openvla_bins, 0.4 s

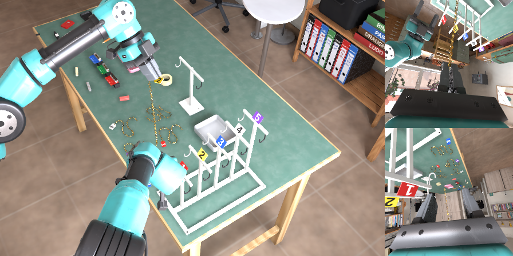R -105 114 1242, -21 -3 98, -96 21 -20, 55. L -107 -146 1130, 47 79 39, 59 -61 53, 4. Camera 2107, 2 -64 -77

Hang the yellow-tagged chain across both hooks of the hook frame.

125 115 131 155 112 123 149 120 124 74 125 131 121 0
